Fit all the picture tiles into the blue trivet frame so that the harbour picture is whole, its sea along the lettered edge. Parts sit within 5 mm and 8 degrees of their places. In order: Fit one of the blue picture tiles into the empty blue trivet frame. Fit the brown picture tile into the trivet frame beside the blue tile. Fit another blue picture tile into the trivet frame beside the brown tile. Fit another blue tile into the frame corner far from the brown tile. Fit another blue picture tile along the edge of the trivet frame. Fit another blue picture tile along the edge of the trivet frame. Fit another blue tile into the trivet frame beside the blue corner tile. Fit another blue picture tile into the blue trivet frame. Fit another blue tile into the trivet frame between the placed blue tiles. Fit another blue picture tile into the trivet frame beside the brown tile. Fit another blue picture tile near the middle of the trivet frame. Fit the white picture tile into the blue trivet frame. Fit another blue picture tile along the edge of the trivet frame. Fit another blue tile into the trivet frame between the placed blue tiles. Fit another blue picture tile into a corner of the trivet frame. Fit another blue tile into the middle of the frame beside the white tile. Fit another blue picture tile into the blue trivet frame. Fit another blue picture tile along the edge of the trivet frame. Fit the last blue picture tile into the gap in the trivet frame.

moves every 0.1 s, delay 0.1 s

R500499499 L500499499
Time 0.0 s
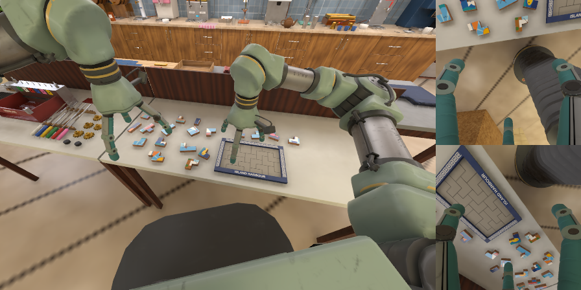C549 R514591332500600500402500481142t500418647i571541647m429541647e582547325 L440569318500600500598500519142t500582647i571459647m429459647e382526284 E490548

B502501496
B506503487
B511507473
B517510459
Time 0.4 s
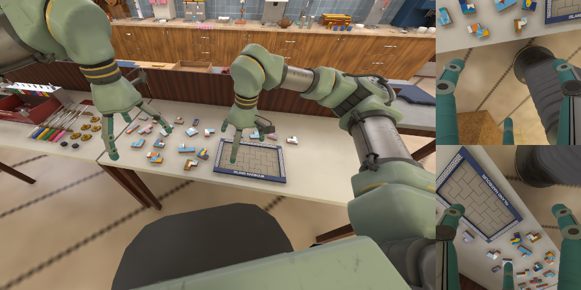C548 R514591332500600500402500481142t500418647i571541647m429541647e581547326 L440569318500600500598500519142t500582647i571459647m429459647e381526283 E490548

B523513447
B528515438
B531516430
B534517425
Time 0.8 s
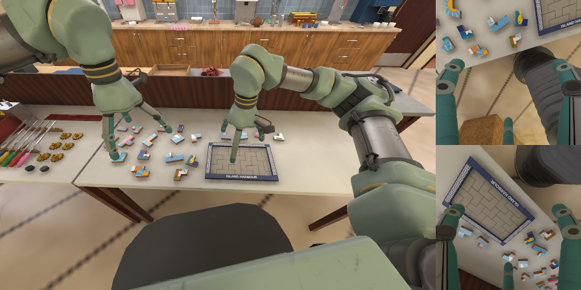C548 R514592333500600500402500481142t500418647i571541647m429541647e581547326 L440569319500600500598500519142t500582647i571459647m429459647e381527280 E490548

B535518422
B534518422
B533517424
B531516430
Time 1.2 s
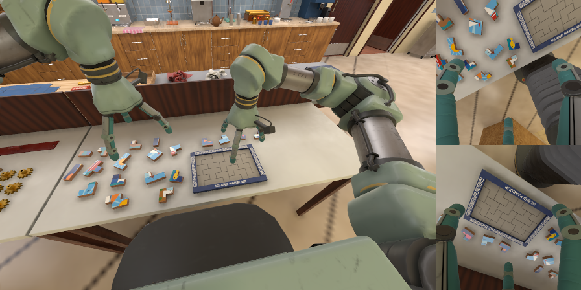C549 R514592332500600500402500481142t500418647i571541647m429541647e581547326 L441569318500600500598500519142t500582647i571459647m429459647e382526279 E490548

B527514438
B523512448
L502498497 B518510459
B512507472
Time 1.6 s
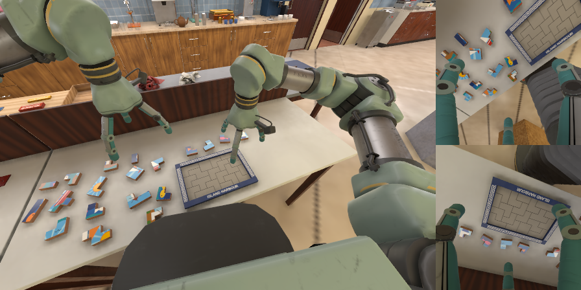C549 R514592332500600500402500481142t500418647i571541647m429541647e582547325 L441569318500600500598500519142t500582647i571459647m429459647e382526280 E490548

B505503486
R501498497
hold
hold
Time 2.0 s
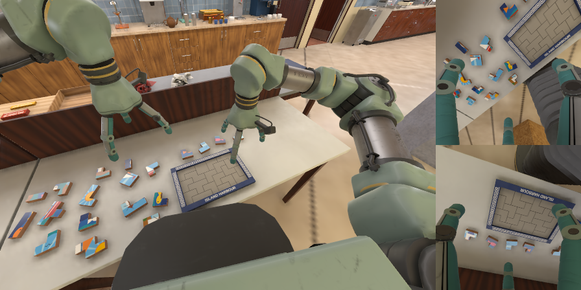C549 R514591331500600500402500481142t500418647i571541647m429541647e582547325 L441569317500600500598500519142t500582647i571459647m429459647e382526283 E490548

hold
hold
hold
hold
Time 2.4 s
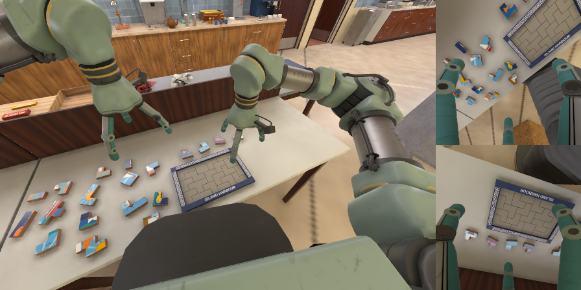C549 R514592332500600500402500481142t500418647i571541647m429541647e582547325 L440569318500600500598500519142t500582647i571459647m429459647e382526284 E490548

hold
hold
E512500
E539500
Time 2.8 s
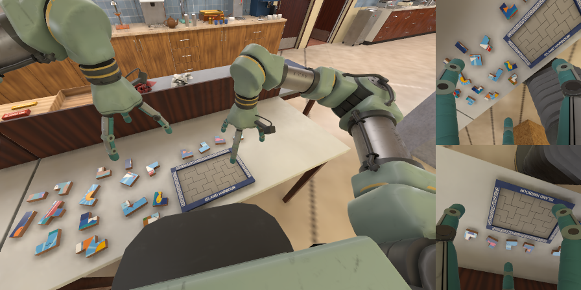C548 R514591332500600500402500482142t500418647i571541647m429541647e582547325 L441569318500600500598500518142t500582647i571459647m429459647e382526284 E490548

E571500
E594500
L500499499 E598500
E581500
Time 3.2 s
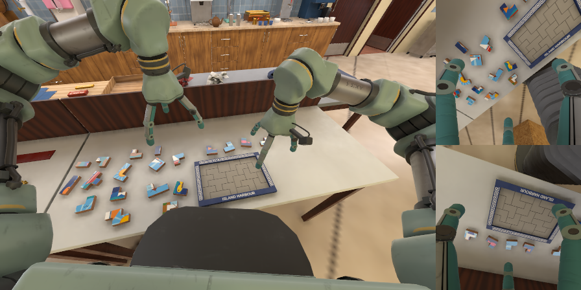C549 R543592323500600500400500510142t500418647i571541647m429541647e606547297 L468569330500600500600500490142t500582647i571459647m429459647e402526313 E506548

hold
hold
hold
hold
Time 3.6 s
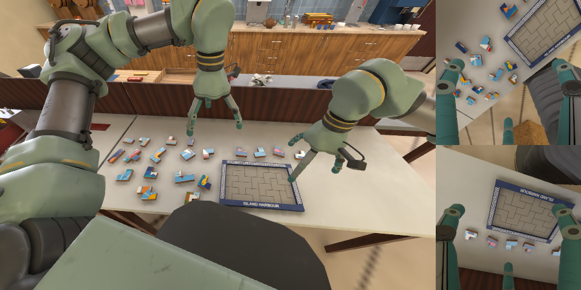C548 R563592310500600500405500531142t500418647i571541647m429541647e619547271 L492569334500600500595500469142t500582647i571459647m429459647e424526332 E519548

hold
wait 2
R499502497500496500500t500507500i494497500m506497500 L497504498500502500500t500493500i494503500m506503500
R499506493500490500500t500512500i490494500m510494500 L493511497500504500500t500488500i489506500m511506500
R498516485500476500500t500511500i490494500m510494500 L482528495500510500500t500489500i490506500m510506500
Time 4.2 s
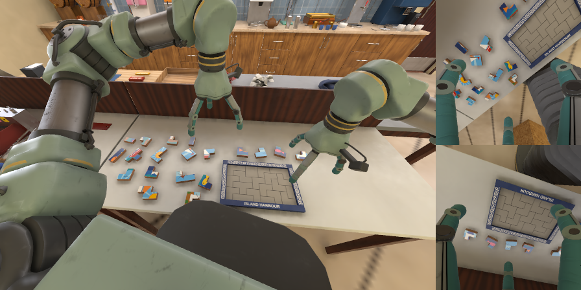C548 R563592309500600500404500529139t500423647i567539647m433539647e619547270 L492570333500600500594500467139t500578647i567461647m433461647e424527332 E519548

R496525477500461500500t500509499i491495499m509495499 L472545493500516500500t500491500i491506500m509506500
R495534469500449500500t500506500i491495500m509495500 L463560491500522500500t500494500i490506500m509506500
R494537466500442500500t500505500i491494500m510495500 L459568490500524500500t500495500i490506500m510505500
R495540464500439500500t500505500i490494500m510494500 L458571489500525500500t500495500i490505500m510505500
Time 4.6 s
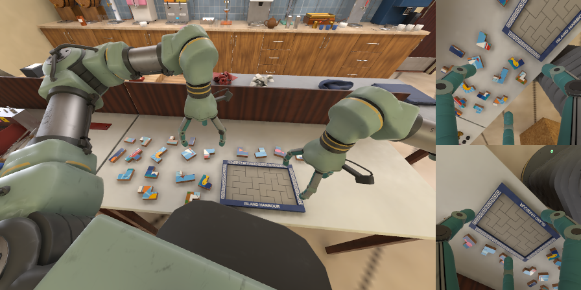C548 R562602301500600500402500480112t500435647i555532647m445532647e622551267 L482587331500600500586500448111t500566647i554469647m445469647e414536332 E519548

R495539464500439500500t500507500i490494500m510494500 L457572489500526500500t500493500i490505500m510505500
R496538465500443500500t500508500i490495500m510494500 L458572489500526500500t500492500i490506500m510506500
R496533469500449500500t500508500i490494500m510494500 L458571490500526500500t500492500i490506500m510506500
R497524478500462500500t500508500i490494500m510494500 L461567490500524500500t500492500i490506500m510506500
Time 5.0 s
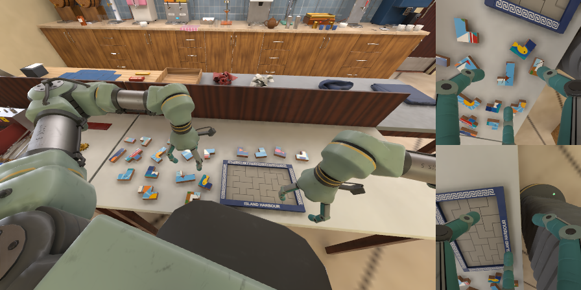C548 R560616289500600500441500419087t500443647i543525647m458525647e625556263 L467614328500600500565500424087t500557647i542476647m458475647e398550326 E519548

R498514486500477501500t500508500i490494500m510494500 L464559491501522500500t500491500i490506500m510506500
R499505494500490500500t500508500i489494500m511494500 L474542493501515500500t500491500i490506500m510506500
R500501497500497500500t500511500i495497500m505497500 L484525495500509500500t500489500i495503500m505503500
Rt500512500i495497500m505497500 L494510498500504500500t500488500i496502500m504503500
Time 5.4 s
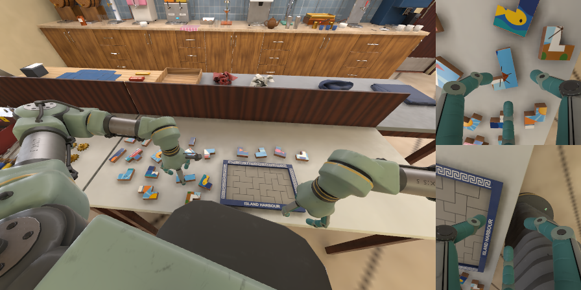C548 R560622284500600500466500406062t500453647i531518647m470518647e626558261 L455634325500600500544500410062t500546647i531482647m469482647e388560317 E519548

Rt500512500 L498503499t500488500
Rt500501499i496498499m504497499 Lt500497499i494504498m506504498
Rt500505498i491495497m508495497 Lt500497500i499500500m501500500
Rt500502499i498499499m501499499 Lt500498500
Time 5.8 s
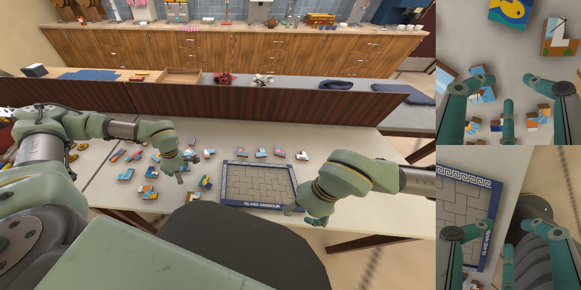C548 R560622284500600500467500406049t500463646i526515646m474515646e626558262 L454636325500600500542500409048t500535647i526485646m474485646e386561316 E519548

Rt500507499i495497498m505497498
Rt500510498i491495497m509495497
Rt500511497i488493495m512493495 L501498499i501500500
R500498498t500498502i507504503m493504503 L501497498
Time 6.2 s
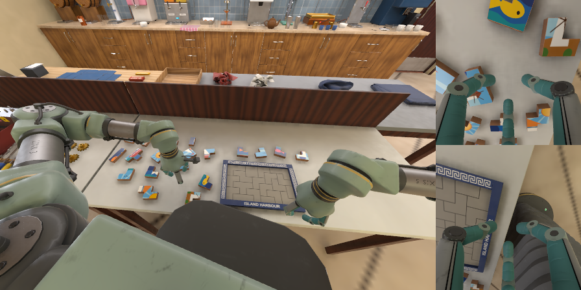C548 R560622284500600500466500406030t500473644i518510643m482510643e626558262 L454636325500600500542500409048t500533647i527484647m472484647e386561316 E519548

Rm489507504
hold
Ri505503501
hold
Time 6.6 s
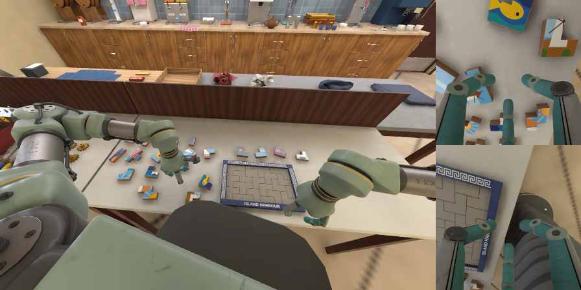C548 R560622284500600500466500406044t500469647i526515647m474515646e626558262 L454635325500600500542500409049t500533647i528484647m472484647e386561316 E519548

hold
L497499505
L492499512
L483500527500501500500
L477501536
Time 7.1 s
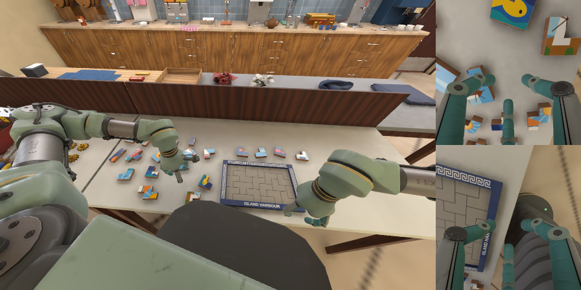C548 R560622284500600500466500406046t500469647i527516647m473516646e626558262 L453635327500600500542500409049t500533647i528484647m472484647e385560316 E519548

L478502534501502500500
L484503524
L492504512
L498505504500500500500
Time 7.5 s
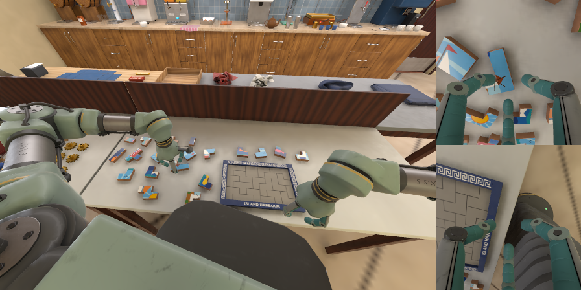C548 R560622284500600500466500406046t500469647i527516647m473516646e626558261 L446637338500600500540500408049t500533647i528484647m472484647e382559313 E519548

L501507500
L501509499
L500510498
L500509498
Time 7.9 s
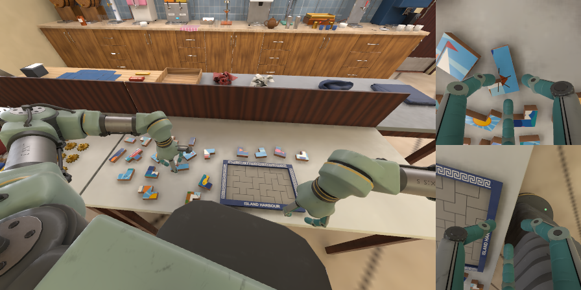C548 R560622284500600500466500406046t500469647i527516647m473516646e626558262 L445639340500600500540500408049t500533647i528484647m472484647e383560313 E519548

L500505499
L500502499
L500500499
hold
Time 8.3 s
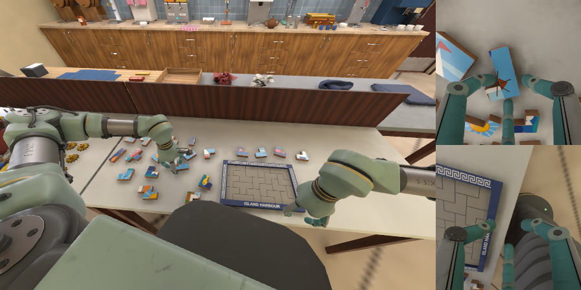C548 R560622284500600500466500406046t500469647i527516647m473516646e626558262 L445642339500600500540500408049t500533647i528484647m472484647e383561313 E519548

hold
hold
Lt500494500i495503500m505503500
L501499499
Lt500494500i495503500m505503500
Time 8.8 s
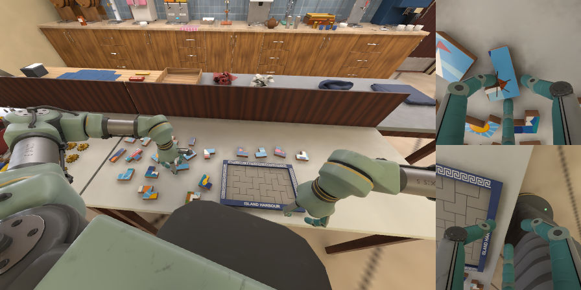C548 R560622284500600500466500406046t500469647i527516647m473516646e626558262 L445642339500600500540500408043t500529647i526485647m474485647e383562313 E519548

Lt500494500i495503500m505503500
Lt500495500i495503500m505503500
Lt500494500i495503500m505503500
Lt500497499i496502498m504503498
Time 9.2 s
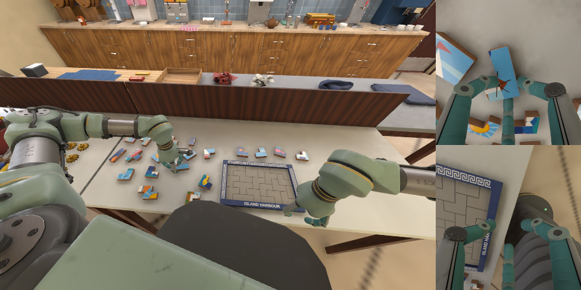C548 R560622284500600500466500406046t500469647i527516647m473516646e626558262 L445643339500600500540500408033t500524647i521488647m479488648e383562313 E519548

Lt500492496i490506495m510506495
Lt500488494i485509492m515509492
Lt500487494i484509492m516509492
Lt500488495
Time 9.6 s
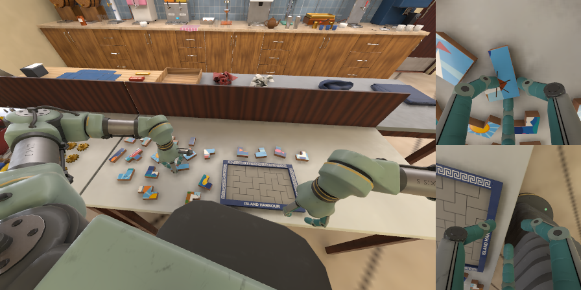C548 R560622284500600500466500406046t500469647i527516647m473516646e626558261 L445643339500600500540500408030t500522646i520488647m480488647e383562313 E519548

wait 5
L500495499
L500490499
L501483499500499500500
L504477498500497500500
